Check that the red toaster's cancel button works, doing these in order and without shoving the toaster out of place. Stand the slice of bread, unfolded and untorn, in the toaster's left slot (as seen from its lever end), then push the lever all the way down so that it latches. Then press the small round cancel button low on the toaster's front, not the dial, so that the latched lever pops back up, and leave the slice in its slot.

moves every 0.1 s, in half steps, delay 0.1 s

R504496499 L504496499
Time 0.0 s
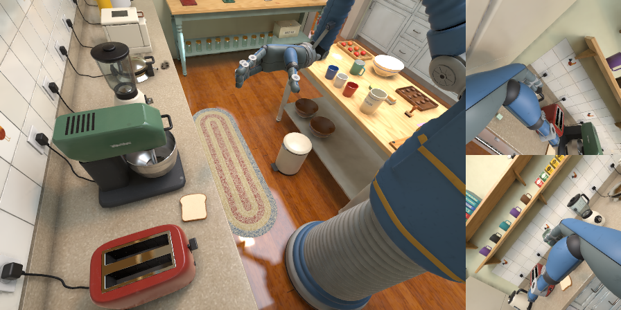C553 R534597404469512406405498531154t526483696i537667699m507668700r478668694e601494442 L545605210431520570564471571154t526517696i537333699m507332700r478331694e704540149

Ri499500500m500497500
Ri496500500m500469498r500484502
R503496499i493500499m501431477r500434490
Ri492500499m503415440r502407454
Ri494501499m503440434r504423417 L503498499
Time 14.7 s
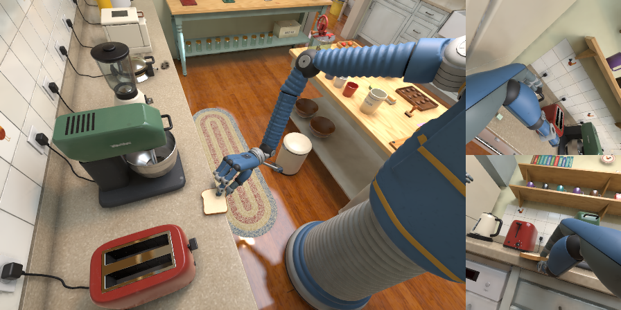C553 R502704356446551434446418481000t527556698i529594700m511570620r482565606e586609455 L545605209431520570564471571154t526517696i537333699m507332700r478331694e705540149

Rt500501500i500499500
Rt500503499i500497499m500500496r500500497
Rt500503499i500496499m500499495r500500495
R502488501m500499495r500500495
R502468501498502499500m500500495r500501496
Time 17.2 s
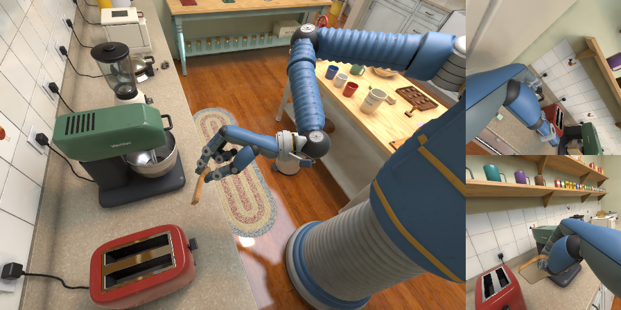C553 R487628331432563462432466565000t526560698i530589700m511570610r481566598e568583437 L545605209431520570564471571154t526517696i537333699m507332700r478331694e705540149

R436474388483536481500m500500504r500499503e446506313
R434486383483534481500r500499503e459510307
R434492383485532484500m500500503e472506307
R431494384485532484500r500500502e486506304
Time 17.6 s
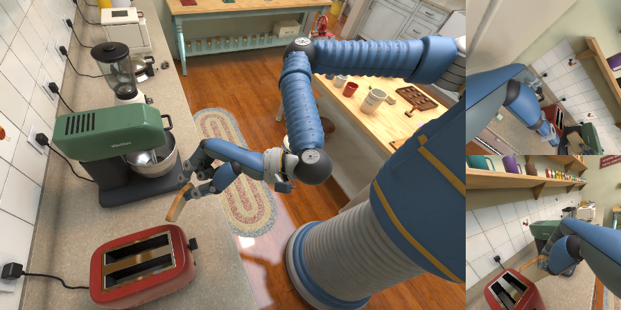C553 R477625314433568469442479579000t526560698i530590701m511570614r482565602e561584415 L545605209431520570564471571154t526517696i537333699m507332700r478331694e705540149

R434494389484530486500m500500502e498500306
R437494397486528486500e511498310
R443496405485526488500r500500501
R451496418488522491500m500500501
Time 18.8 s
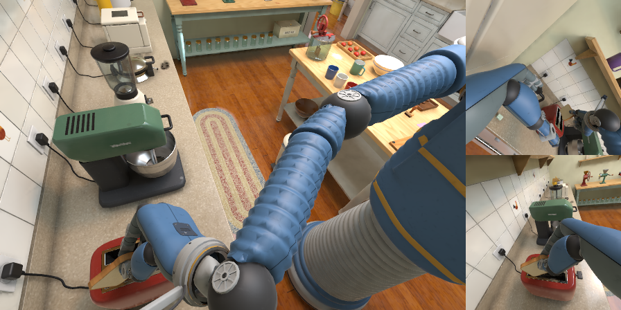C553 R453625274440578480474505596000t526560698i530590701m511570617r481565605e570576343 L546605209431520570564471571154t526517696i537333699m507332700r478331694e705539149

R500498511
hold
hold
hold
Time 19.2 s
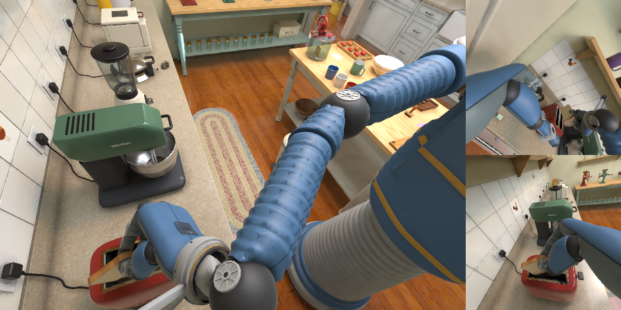C553 R452625275439577479474505596000t526560698i530590701m511570617r481565605e570576343 L545605209431520570564471571154t526517696i537333699m507332700r478331694e705539149

hold
hold
hold
hold
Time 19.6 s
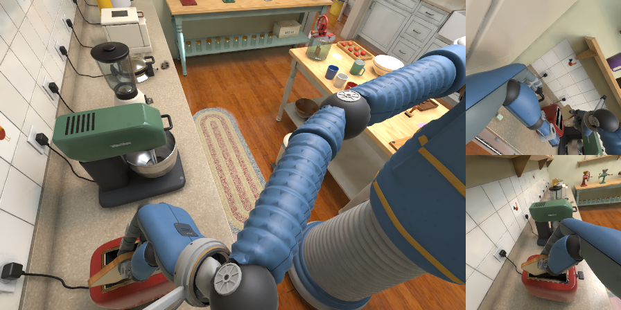C553 R452625274439577480474505596000t526560698i530590701m511570617r481565605e570576343 L546605209431520570564471571154t526517696i537333699m507332700r478331694e705539149

hold
R508502507496506499500
R509508510494510498500
R510512512491514495500
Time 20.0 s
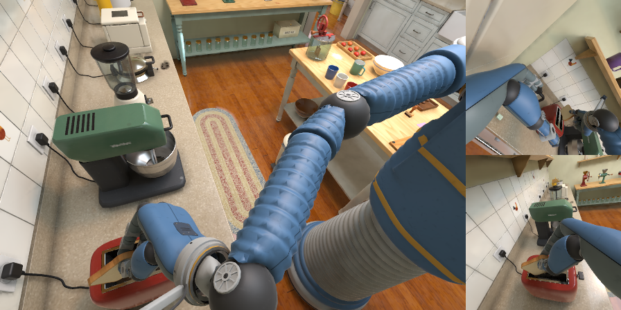C553 R452626275439577480475506597000t526560698i530590701m511570617r481565605e570576342 L546605209431520570564471571154t526517696i537333699m507332700r478331694e705539149

R510514514491514495500
R510512514491514495500
R512514513491514497500
R512518515492512497500
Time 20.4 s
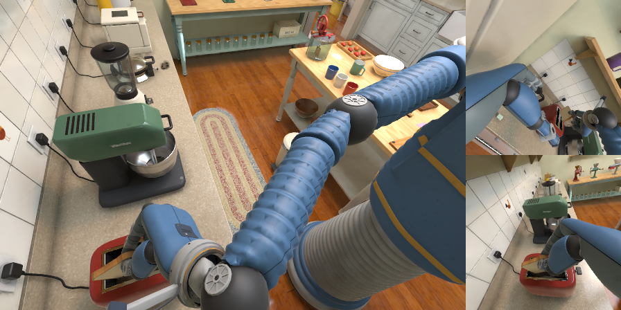C553 R453628276440578481482511598000t526560698i530590701m511570617r481565605e572576338 L546605209431520570564471571154t526517696i537333699m507332700r478331694e705539149

R512524513
R510530512498504499500
R511534510
R510540508
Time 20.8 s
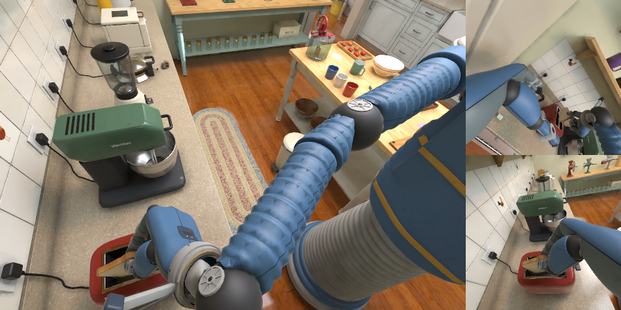C553 R453633276440578481488514598000t526560698i530590701m511570617r481565605e574576335 L546605209431520570564471571154t526517696i537333699m507332700r478331694e705539149

R510544508
R512550509
R513552511
R515550512e584500390
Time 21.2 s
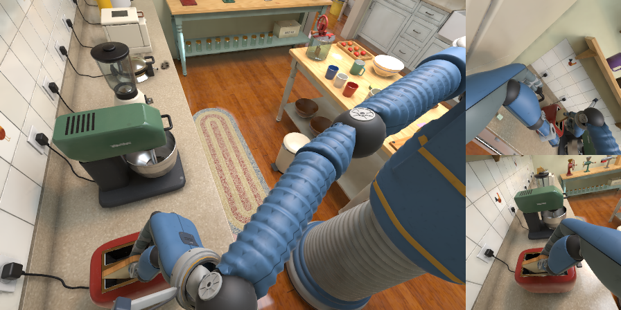C553 R453642276440578482488514598000t526560698i530590701m511570617r481565605e577581332 L546605209431520570564471571154t526517696i537333699m507332700r478331694e705539149

R514542514500500500500e577500400
R519522513e561498420
Re526508469
hold
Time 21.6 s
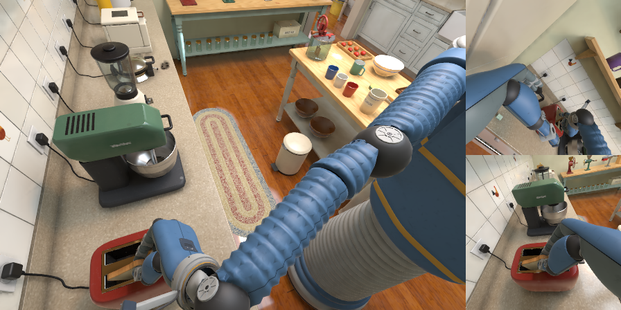C553 R453650275441578482488514598000t526560698i530590701m511570618r481565605e587580318 L546606209431520570564471571154t526517696i537333699m507332700r478331694e705539149

R518492521
hold
R517494519500500500500
hold
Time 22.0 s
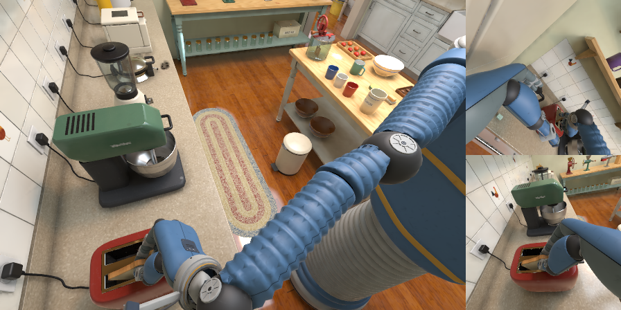C553 R453650276440578482489514598000t526560698i530590701m511570618r481565605e588580318 L545605209431520570564471571154t526517696i537333699m507332700r478331694e704539149

hold
hold
R517494517
hold
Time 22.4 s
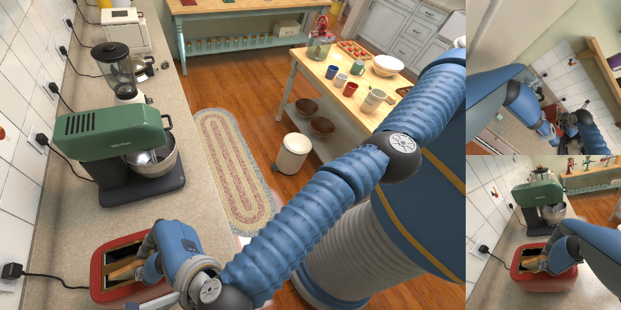C553 R453650276440578483489514598000t526560698i530590701m511570618r481565605e587580318 L546605209431520570564471571154t526517696i537333699m507332700r478331694e704539149

R517494517t500498500i500502500m500500501r500500501
Rt500492500i499507500
Rt500488500i498512499m500500502r500500502
Rt500489500i498511499
Ri499507500
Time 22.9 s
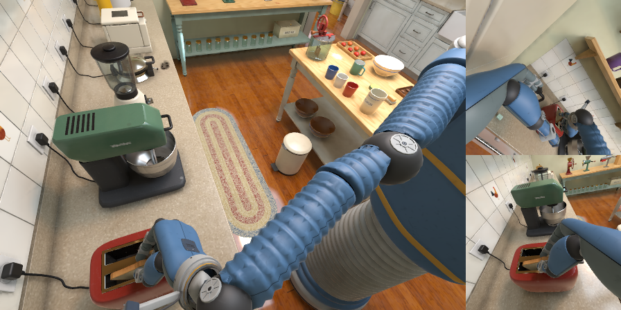C553 R453650276440578482489514598007t526551698i529598700m511570619r481565606e588580317 L546605209431520570564471571154t526517696i537333699m507332700r478331694e704539149

hold
hold
hold
hold
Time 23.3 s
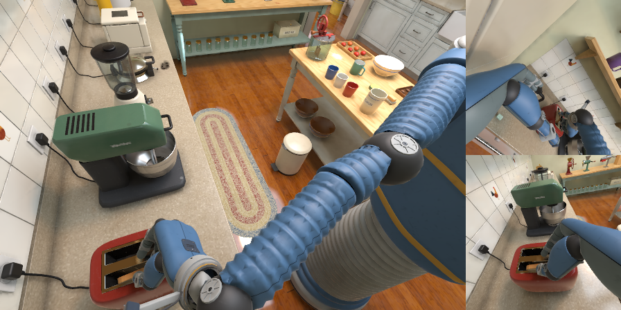C553 R453650276440578483489514598013t526547698i528603700m511570620r481565607e588580317 L546605209431520570564471571154t526517696i537333699m507332700r478331694e704539149

R517492517
R504486542499504502500e434502578
R521482514499496502500
R525478518
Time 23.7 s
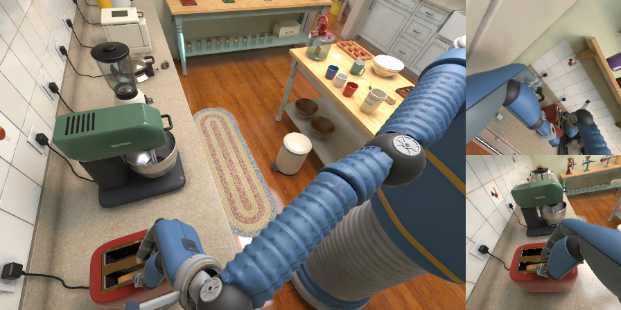C553 R453649276439578483490513599013t526547698i528603700m511570620r481565607e582580325 L546605209431520570564471571154t526517696i537333699m507332700r478331694e704539149

R533480514498490499500
R529476519498492499500
R534468517500488500500 L504496501
R543464518502488501500 L504496499
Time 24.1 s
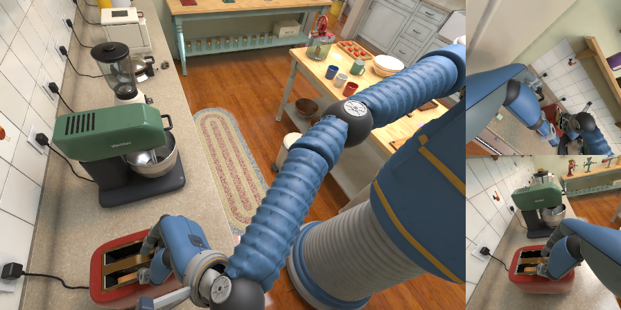C553 R457646278438576481486512598013t526547698i528603700m511570620r481565607e569578345 L545605210432520570564471571154t526517696i537333699m507332700r478331694e704539149

R553470523503484503500
R559486530505480504500
R566500535508474507500
R576514538509470510500
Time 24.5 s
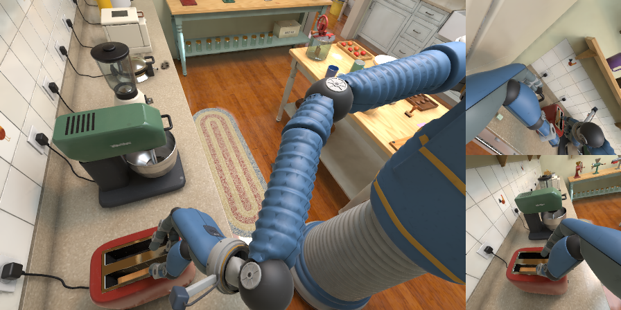C553 R466642280437575477476509597014t526547698i528603700m511570620r481565607e562576363 L546605209432520570564471571154t526517696i537333698m507332700r478331694e705540149

R586522539511466510500e478514596
R591528542513464511500
R589532541513464511500 L504496501
R577544534512470509500
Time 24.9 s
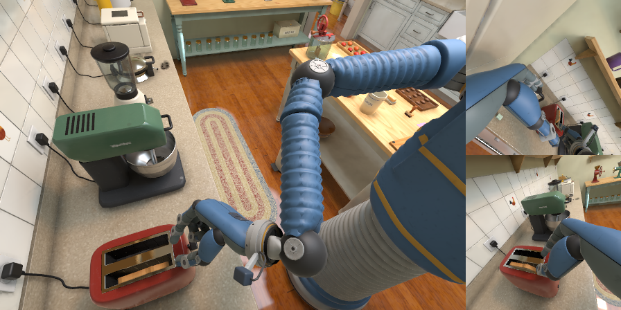C553 R480645286437571469456500590014t526547698i528603700m511570620r481565607e559577381 L545605209432520570564471571154t526517696i537333698m507332700r478331694e705540149

R556552527509478505500
R532542516506488502500
R516524510
hold
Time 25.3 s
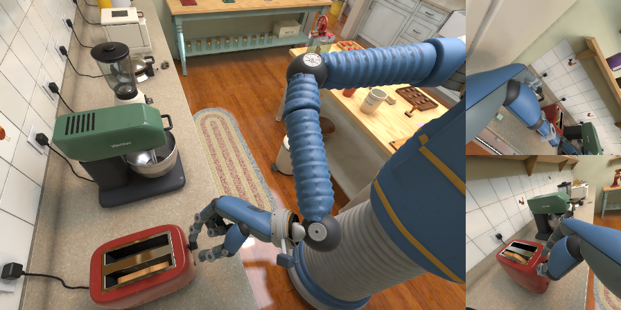C553 R489652289438570465446494584014t526547698i528603700m511570620r481565607e558579387 L546605209431520570564471571154t526517696i537333698m507332700r478331694e705540149

hold
hold
hold
hold
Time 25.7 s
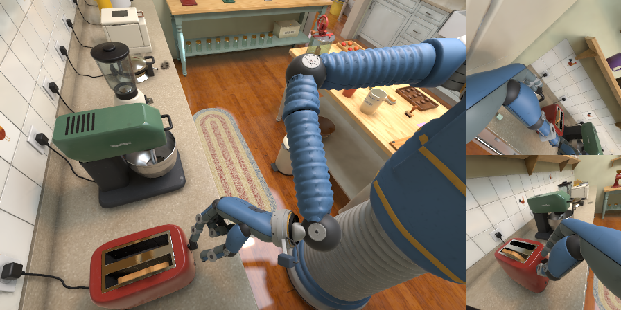C553 R489653289438570465445494583014t526547698i528603700m511570620r481565607e558579387 L546605209431520570564471571154t526517696i537333698m507332700r478331694e705540149

hold
R501496504
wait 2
R501522503500498500500
R500546500e506536489
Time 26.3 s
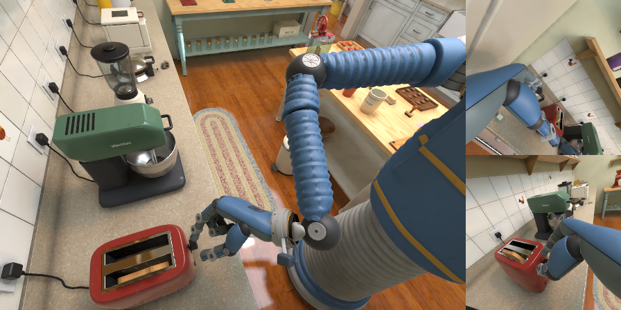C553 R489653290439571465445494583013t526547698i528603700m511570620r481565607e558579387 L546605209431520570564471571154t526517696i537333698m507332700r478331694e705540149

R500566500
R501568503
R501564504
R502562505
